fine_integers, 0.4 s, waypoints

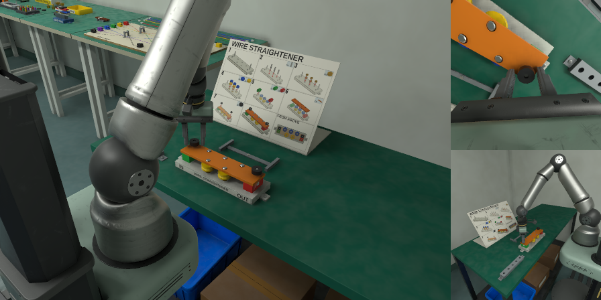R 410 194 74, 0 0 -100, -63 77 0, 38. Base. Camera -244 -451 627, 66 53 -54, 63 -77 1
41023,19386,7398,-10580,29556,52,3800,0,0,0

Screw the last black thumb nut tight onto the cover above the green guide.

40991,19414,7405,-10603,29546,49,0,-2,-1,0
